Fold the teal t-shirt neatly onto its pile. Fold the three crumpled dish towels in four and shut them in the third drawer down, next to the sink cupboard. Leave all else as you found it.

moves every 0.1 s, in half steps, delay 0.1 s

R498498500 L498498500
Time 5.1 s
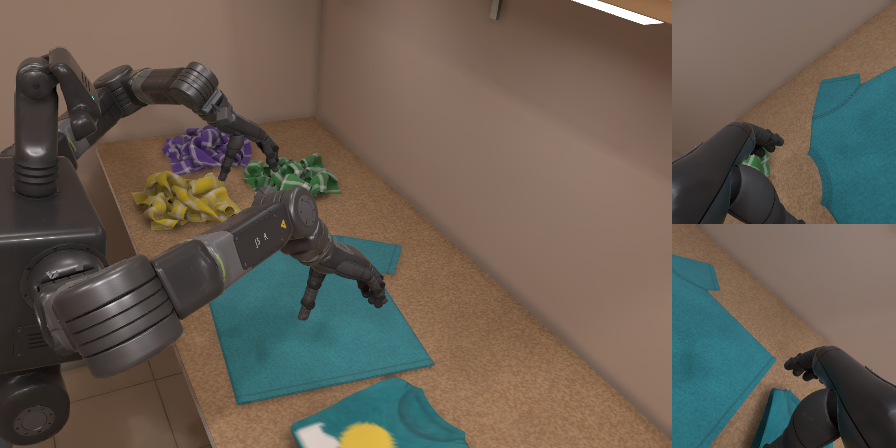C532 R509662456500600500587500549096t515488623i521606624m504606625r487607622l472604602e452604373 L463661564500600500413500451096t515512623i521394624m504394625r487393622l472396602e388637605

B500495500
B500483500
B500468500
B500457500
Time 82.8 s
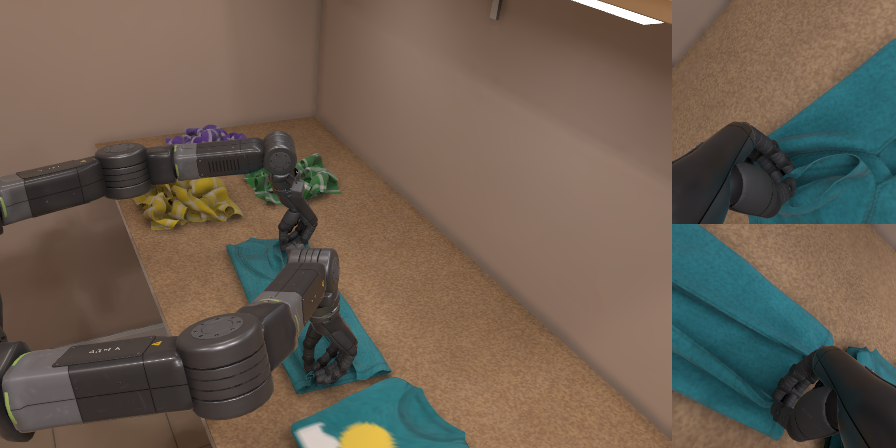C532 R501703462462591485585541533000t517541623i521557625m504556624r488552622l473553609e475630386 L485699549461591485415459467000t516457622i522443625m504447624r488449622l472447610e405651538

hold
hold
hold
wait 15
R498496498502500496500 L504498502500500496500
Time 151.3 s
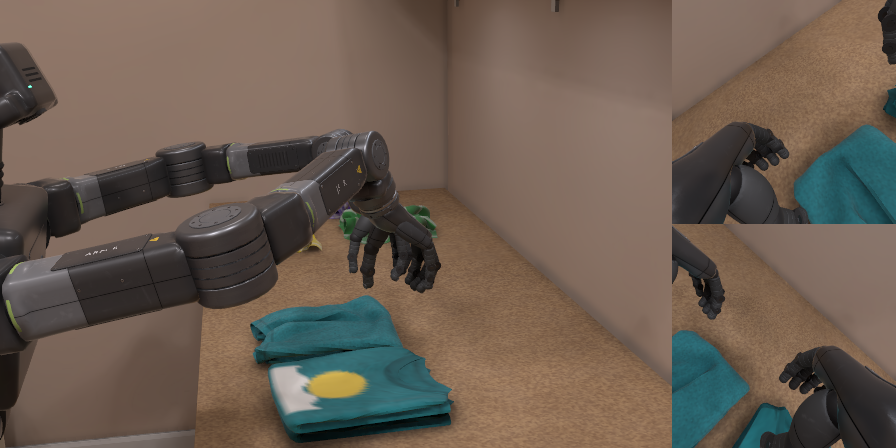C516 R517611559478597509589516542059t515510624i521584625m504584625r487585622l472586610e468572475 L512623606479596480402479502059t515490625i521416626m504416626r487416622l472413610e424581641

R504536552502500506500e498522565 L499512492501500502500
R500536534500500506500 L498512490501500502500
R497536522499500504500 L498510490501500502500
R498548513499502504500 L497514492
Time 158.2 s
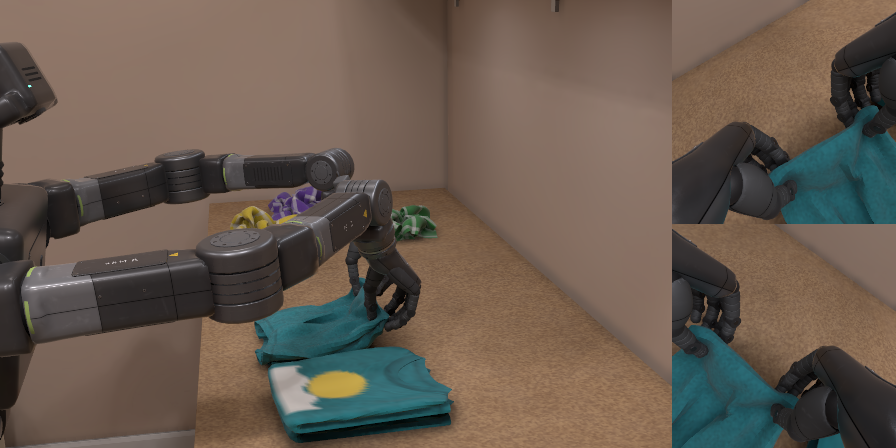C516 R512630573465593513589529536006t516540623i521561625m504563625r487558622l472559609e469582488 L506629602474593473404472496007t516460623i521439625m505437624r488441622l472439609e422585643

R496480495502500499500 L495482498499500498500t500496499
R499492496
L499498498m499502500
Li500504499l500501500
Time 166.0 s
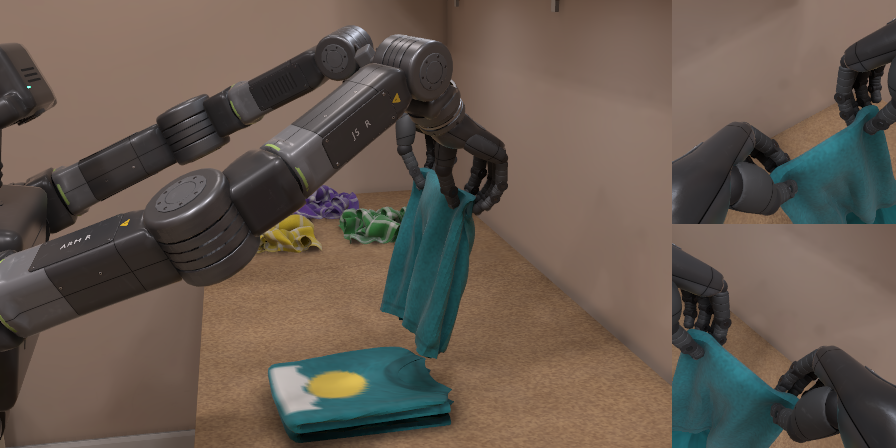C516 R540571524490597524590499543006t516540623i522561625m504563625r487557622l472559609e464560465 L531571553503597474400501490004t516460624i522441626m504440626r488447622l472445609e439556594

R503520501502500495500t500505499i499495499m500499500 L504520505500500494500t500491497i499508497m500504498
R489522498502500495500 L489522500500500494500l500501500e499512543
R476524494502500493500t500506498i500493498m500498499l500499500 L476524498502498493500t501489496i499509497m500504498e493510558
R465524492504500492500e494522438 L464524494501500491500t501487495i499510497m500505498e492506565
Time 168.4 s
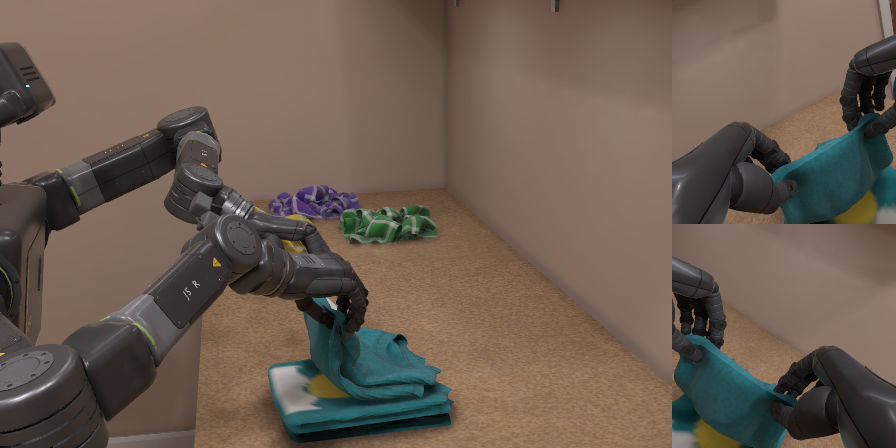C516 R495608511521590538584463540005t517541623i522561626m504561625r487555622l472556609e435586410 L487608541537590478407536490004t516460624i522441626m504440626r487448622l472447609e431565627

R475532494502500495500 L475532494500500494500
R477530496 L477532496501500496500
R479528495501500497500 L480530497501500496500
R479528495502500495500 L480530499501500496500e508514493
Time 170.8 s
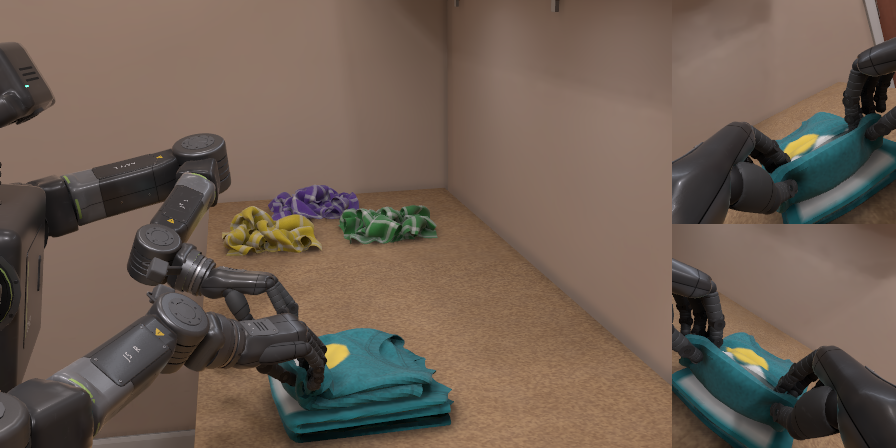C516 R482625507527587541581456539005t517541624i521561626m504561625r487555622l472556609e424592404 L474625537545587478411544491004t516460624i522441626m504440626r487448622l472447609e436576623

R487504498
hold
R498498501 L496498501
hold
hold
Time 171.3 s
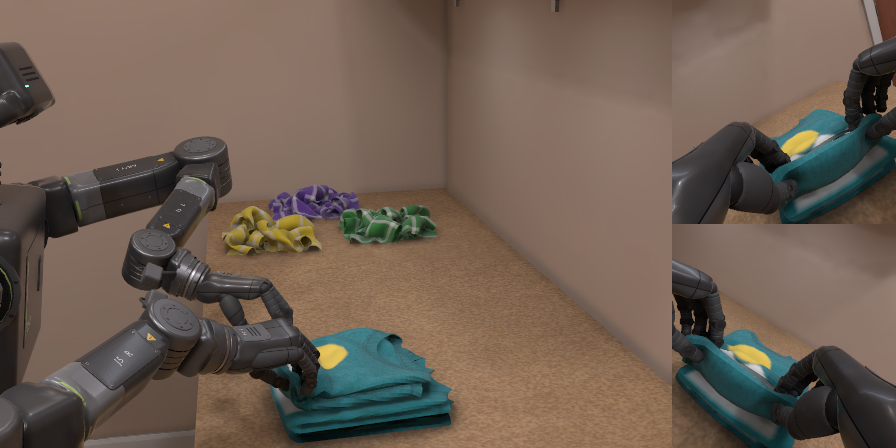C516 R480626507527587541581456539005t517541624i521561626m504561625r487555622l472556609e422592403 L472626537545587478410544491004t516460624i522441626m504440626r487448622l472447609e437577622

hold
R496498499501500502500 L496498501i499508497
R494498500499500503500t499503499i499494498m500498499r501501499l500502500 L494498502501500502500t500495498i499506498m500504499r500499500l500498500e500490500
R494498500499500503500t499496500i499498499m500499500r501504499l500505500 L494498500499500504500t500502500i499501499m500501499r500494500l500493500
R494496500499500503500t498493501i500499499r500506500l500506500 L494496500t499504500i500501499
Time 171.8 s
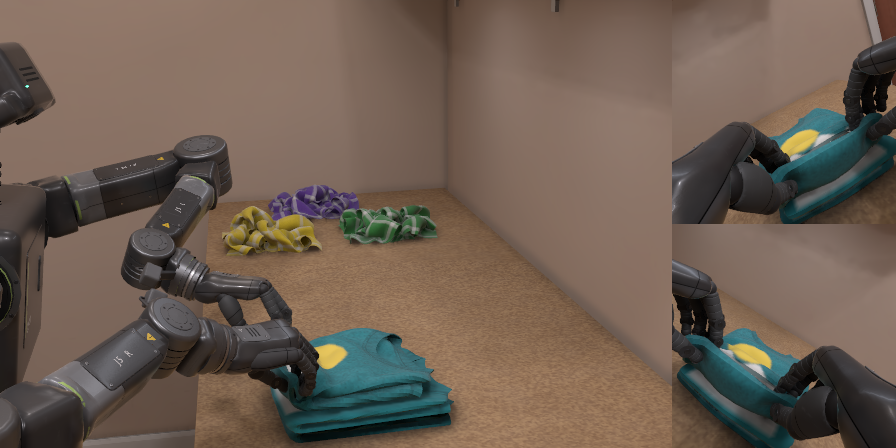C516 R480626507526588541582458539005t516540624i521560626m504561625r488555622l472557609e422592403 L472626537544587479410543491005t516461624i521441626m504441626r487447622l472446609e437577622

R494496500499500503500t499490500i500504499m500503500r500508500l500508500 L494498500499500503500t499509500i500495499m500495499r500492499l500490500
R494496500497500503500t499494501i500502500m501501500r500504500l500503500 L494496500499500504500t499504499i500500499m500499499r500497500l500497500
R494498500498500505500t499492500i500506500m500505500r500506500l500506500 L494496500499500504500t500508499i500495500m500495500r500493500l500494500
R494498502t500498500i500502500m500502500r500502500l500503500 L494498500499500503500t500503500i500498500m500498500r500496500l500497500
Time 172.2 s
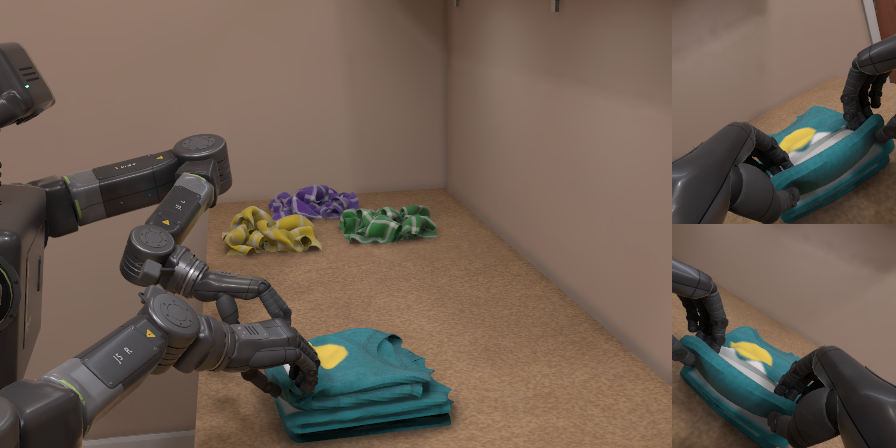C516 R479626506524589539583460540017t515530625i521563625m504562625r488563622l472565609e422591403 L471626537541589478409540491015t515468624i521439625m504438625r487440621l472437609e437576622

R494498502499500503500t500495500i500506500m500506500r500506500l500507500 L494498500499500503500t500506500i500493500m500493500r500492500l500492500
R494498500497498503500t500499500i500502500m500502500r500502500l500502500 L494498500499500504500t500502500i500497500m500497500r500496500l500497500
R494496500t500494500i500507500m500507500r500507500l500506500 L494498500499500504500t500507500i500492500m500493500r500492500l500493500
R494496500499500504500t500499500i500501500m500502500r500501500l500501500 L494496500499500504500t500502500i500498500m500498500r500498500l500498500
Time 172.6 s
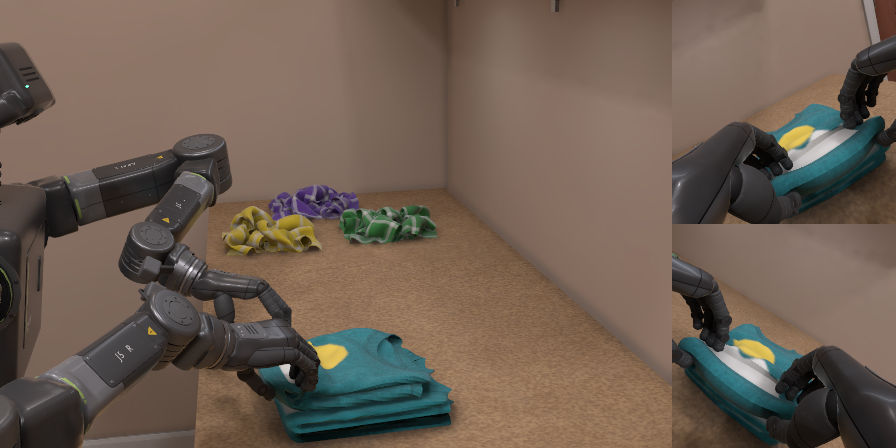C516 R478626506521590538584463541026t515526625i521568625m504568625r488568622l472570609e422591403 L470626536538590478408537490026t515474624i521433625m504432625r487432621l472430609e437576622

R485494499496500508500t500494500i500506500m500506500r500506500l500506500 L486494497499500509500t500507500i500493500m500493500r500494500l500493500
R477490496493500511500t500498500i500501500m500501500r500501500l501502500 L477490496498500513500t501502500i500498500m500498500r500498500l500497500
R477484496494500513500t500493500i500507500m500506500r500507500l501507500 L477486496498500513500t501506500i500494500m500494500r500494500l500494500
R482480498494500513500t500498500i500501500m500501500r500501500l500501500 L482480498498500513500t500502500i500498500m500498500r500498500l500498500
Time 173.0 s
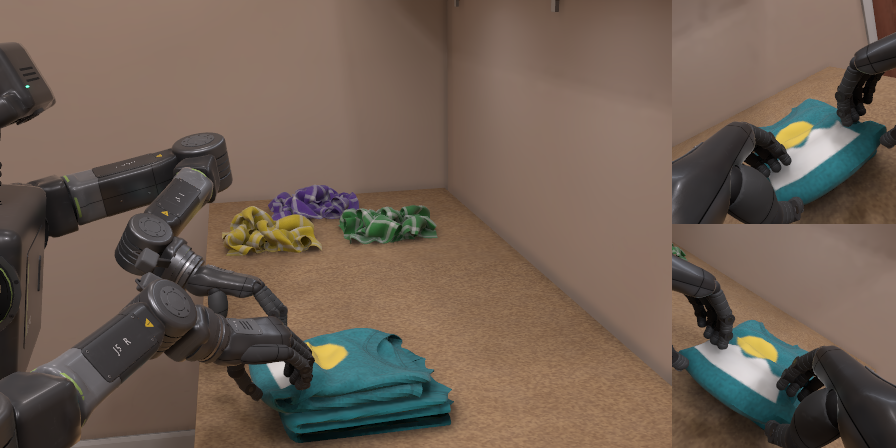C516 R475625505515592536586470541036t515521625i521572625m504573625r488573622l472575609e422590402 L466625535531592477405530490038t515479624i521427625m504427625r487426622l472424609e437575622

R492478501494500513500t500495500i500505500m500505500r500505500l500504500 L491478499498500513500t500505500i500496500m500496500r500496500l500496500e494476507
R498474501493500511500t500498500i500501500m500502500r500501500l500501500e515484507 L498474501498500513500t500503500l500498500
R501468502493500511500t500496500i500504500m500504500r500504500l500504500 L501466502500500511500t500503500i500497500m500497500r500497500l500497500
R501460504495500510500t501498500i500501500m500501500r500502500l500502500 L501460502500500511500t500502500i500498500r500498500
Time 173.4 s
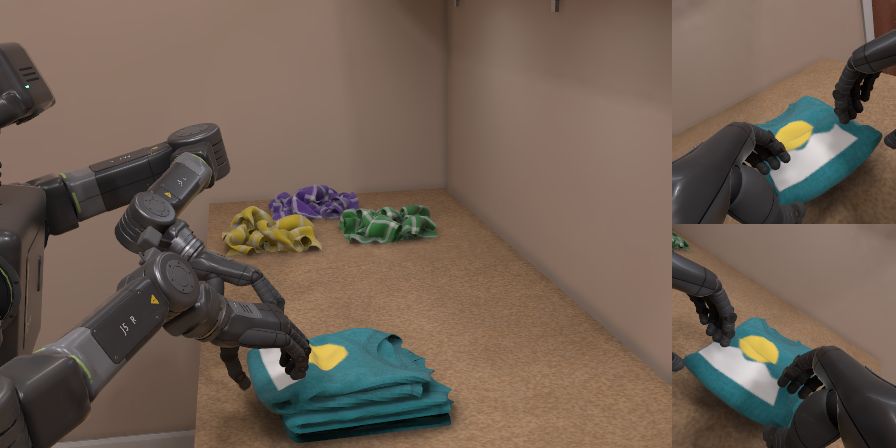C516 R473621505508594532588478542045t514517625i521577625m504577626r487577622l473579609e424588403 L465621535523594476403521490046t515484624i521423625m504423625r487422621l472420609e435571622

R501456504495500510500t501498500i500502500m500502500r500503500l500502500 L503456503498500511500r500498500
R503450503495500508500t500498500i500502500m500502500l500502500 L506452504497500510500t500502500i500498500m500498500r500498500l500498500
R508444505495500508500 L508444505499502509500
R511444507495500508500 L510444505499502509500
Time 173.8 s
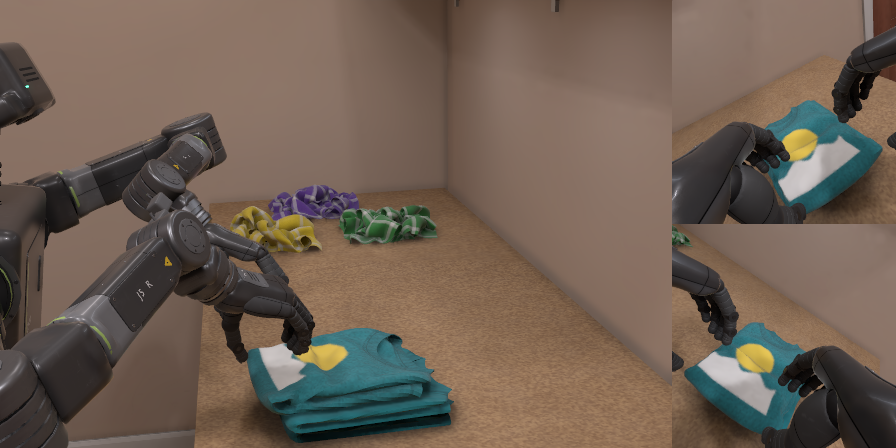C516 R474611505500596528589487543050t515514625i521579625m504580626r487580622l472582609e429585406 L466611535515596475401513490051t515486624i521420625m503420625r487420621l472417609e433566624

R506464504498500505500 L507464502
R501486502 L501486502
R498496501500500500500 L496496501500500500500
L496498501
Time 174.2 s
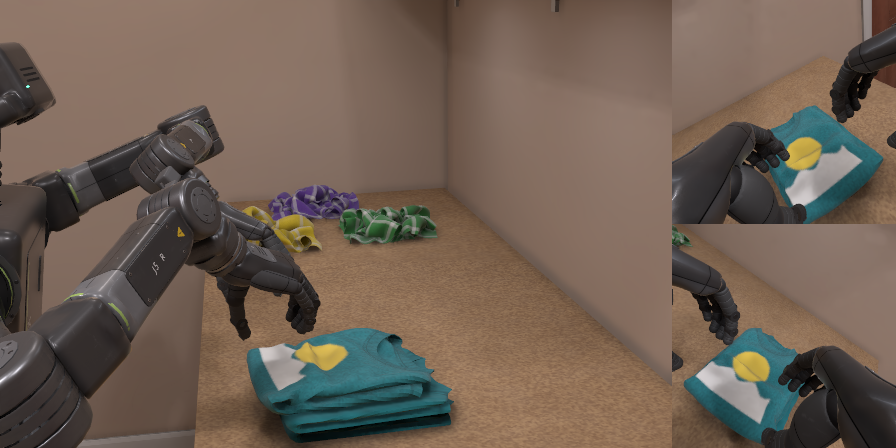C516 R475605505496596527590491543051t515514625i521580625m504580626r487580622l472583609e433582409 L467605536511596475401509490052t515487624i521420625m503419625r487419621l472417609e432563625

R499500503t500498500i500502500m500502500r500502500l500502500 L498500501t500503500i500498500m501498500r500497500l500498500
R504506505501502496500t500495500i500505500m500505500r500505500l501503500 L505508502501498496500t500505500i500495500m501495500r500495500l500496500
R509512507504502492500t500498500i500502500m500502500r500502500l500502500 L510514503501498491500t500502500i500498500m500498500r500498500l500498500e502502495
R509516507505502490500t500494500i500506500m500506500r500506500l500506499 L511516502500498489500t500506500i500494500m500494500r500494500l501497500e502502495
R507518506505502490500t500497500i500503500m500502500r500503500l500503500 L509516501500498489500t500502500i500498500m500498500r500498500
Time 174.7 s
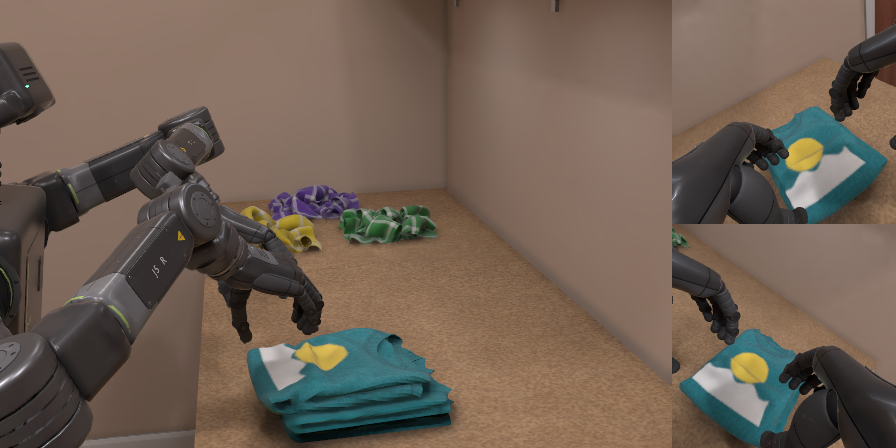C516 R477606506499596528590488542058t515510625i521583626m504584626r487584622l473586609e433583409 L469607536514596476401512489059t515490624i521416625m504416625r487415621l472413609e432564625

R507520506505502490500t500492500i500507500m500507500r500507500l500506499 L507520502502498489500t500507500i500493500m500493500r500493500l500494498
R507520506505502490500t500497500i500503500m500503500r500503500l500502500 L508520504502498489500t500502500i500498500m500498500r500498500l500498499
R504522505505502490500t500493500i500507500m500507500r500507500l500505498 L505522502500498489500t500507500i500494500m500494500r500494500l500494498
R501522504503502490500t500496500i500503500m500504500r500504500l500503499 L503522501501498491500t500502500i500498500m500498500r500498500l500498499
